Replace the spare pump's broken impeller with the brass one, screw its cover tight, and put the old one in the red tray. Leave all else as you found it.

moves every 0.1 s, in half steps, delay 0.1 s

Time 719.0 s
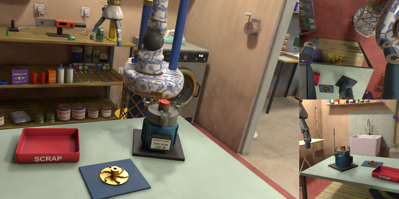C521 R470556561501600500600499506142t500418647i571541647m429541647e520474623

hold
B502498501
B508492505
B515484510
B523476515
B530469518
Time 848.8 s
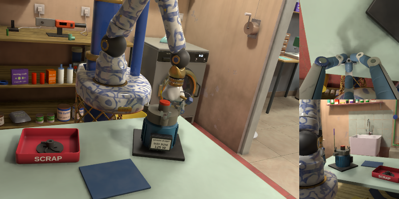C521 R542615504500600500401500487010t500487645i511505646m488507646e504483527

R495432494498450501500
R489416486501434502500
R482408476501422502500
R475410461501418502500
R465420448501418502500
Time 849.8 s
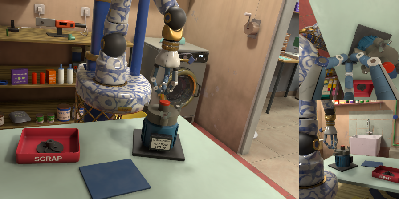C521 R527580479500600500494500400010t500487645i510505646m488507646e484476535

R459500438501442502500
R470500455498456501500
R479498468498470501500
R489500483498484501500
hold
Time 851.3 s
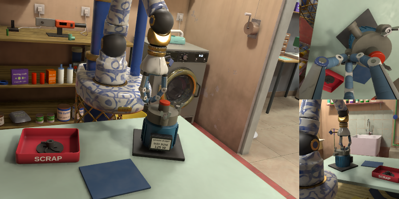C521 R518584465500600500538500407010t500487645i510505645m487507646e485478527

R500506500
R500506500
R500506500500508500500
R500504500500546500500
R502500499499586498500
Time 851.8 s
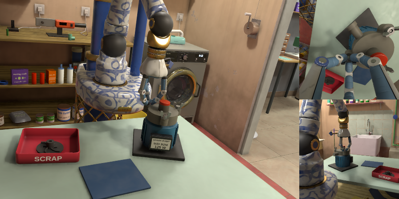C521 R518585465500600500531500405010t500487645i510505645m488507646e485478526

R502500499499604498500
R502500499499606498500t499503499i490500496m513494493
R500502497499608498500t499503499
R500500497499600498500t499503499
R502500499500562500500t499503499
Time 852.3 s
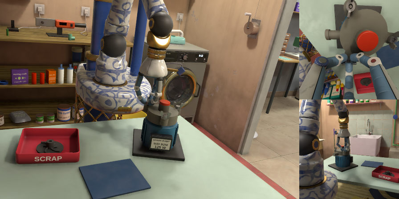C521 R518585465500600500438500421010t500487645i510505645m488507646e487478527

R502500499500522500500t499503499
Rt499503499
Rt499503499
Ri493500498m510495495
R500500500t500501499i498500499m503498498
R498498501t500499500i501500500m499500500
R496498501t500498500i501501500m499501500
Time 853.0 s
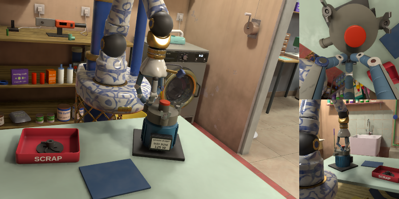C521 R518585465500600500425500434012t500486646i512505646m487508646e487478527

R496498498t500498500i501501500m499501500
R498496488t500497500i501502500m498501500
R498494478t500494500i505505500m495503500
R494496471t500487500i511508500m490505500
R489498468t500487500
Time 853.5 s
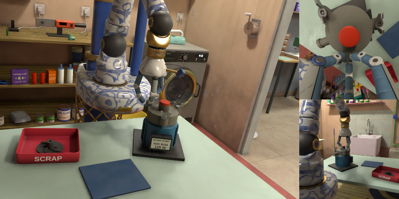C521 R517584461500600500425500434026t500478646i517510646m482511646e488479524

R482498468
R475500476t500499501i503502501
R470500491
R467500504t500503500m500501500
R470500517
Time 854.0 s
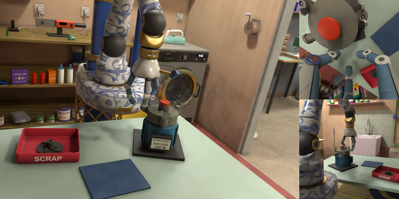C521 R510584456500600500425500434041t500469647i524514647m476514646e486480523

R479500528t500504499
R492500535
R506502536
R523502528t500497501
R534500516
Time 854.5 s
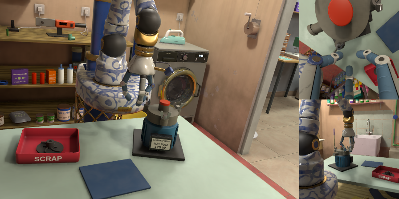C521 R509584463500600499425500434037t500476645i524514647m476514646e485477528

R536500499t500495502
R533502486t500495502
R521502472t500496501
R508500465t500497500
R492500465
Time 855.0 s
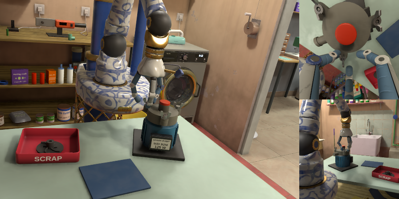C521 R516584459500600500425500434042t500468648i524514647m476514646e488479524

R479500471t500502499
R469500484t500505499
R466500500t500506499
R469498515t500507498
R476500528t500506498
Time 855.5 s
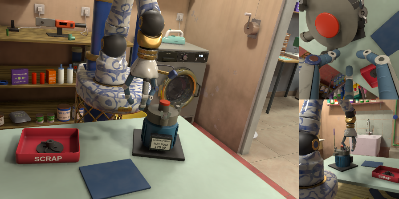C521 R509584457500600499425500434041t500471647i524514647m476514646e486479523

R488500536t500504499
R504500536
R520502530
R531502519t500496501
R534502503t500495502
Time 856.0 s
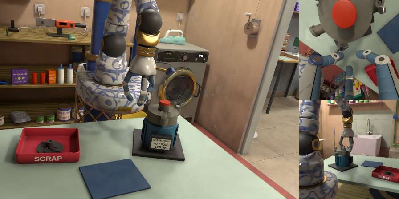C521 R511584464500600500425500434036t500478645i524514647m476514646e485478528

R535500489t500493502
R525500474t500494502
R513502466t500496501
R496500464
R480500470
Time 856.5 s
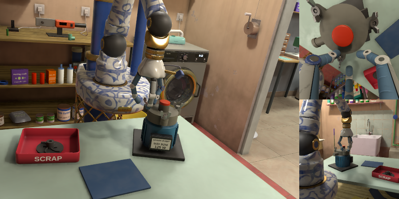C521 R516585458500600500425500433043t500467648i524514647m476514646e488480523

R470500483t500503499
R466500497t500505499
R468500511t500506498
R473500524t500507498
R487500534
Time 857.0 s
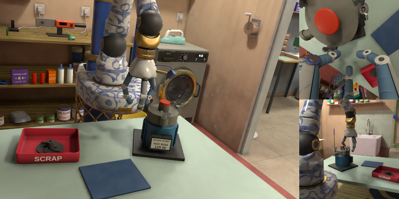C521 R508585458500600499425500434039t500473646i524514647m476514646e485479524

R501500538
R517500533
R529500520t500497501
R535502505t500496502
R534502490t500494502
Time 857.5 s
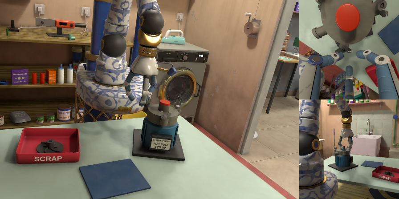C521 R512585464500600500425500434037t500476645i524514647m476514646e485478528

R525500477t500494502
R515500467t500496501
R499500464e500510472
R483498467
R472498479t500503499
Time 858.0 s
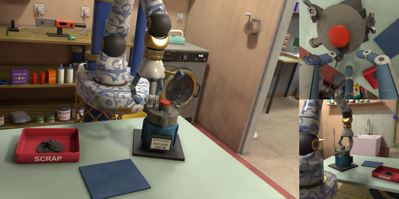C521 R514585457500600500425500434043t500467648i524514647m476514646e487480521

R466500494t500505499
R466500510t500506499
R471500521t500506498
R483500532t500505499
R499500537t500502499
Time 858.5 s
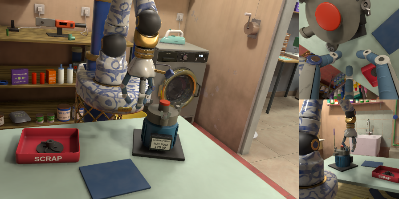C521 R507585459500600499425500434038t500475646i524514647m476514646e484478525

R515500531t500499500
R526500522t500497501
R533502509t500495502
R535502495t500494502
R528500480t500494502
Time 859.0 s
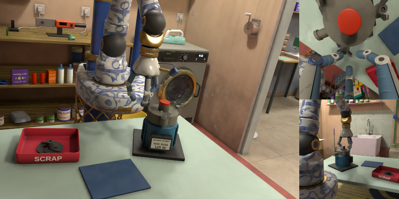C521 R514585464500600500425500434038t500474646i524514647m476514646e485478526

R518498472t500495501
R512492483
R504486499500498500500
R501474504500476500500t500502499
R501468504500450500500t500503499
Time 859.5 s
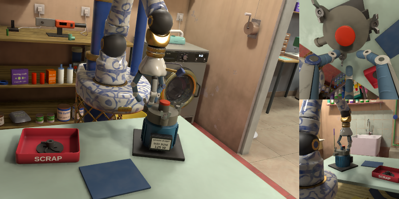C521 R517581461500600500431500428041t500469647i524514647m476514646e486479525

R501474507500424500500
R500484510501404502500
R501496514501396502500t500501500
R503506516503394500500
R502512512503394500500
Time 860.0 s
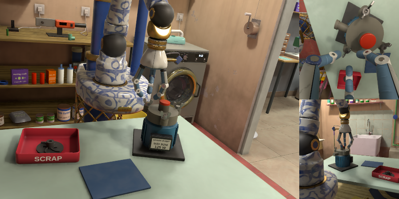C521 R517578464500600500512500401040t500472646i524514647m476514646e484477528

R501516504501400502500
R500528503500422500500
R500538503500448500500
R501526502500474500500
hold
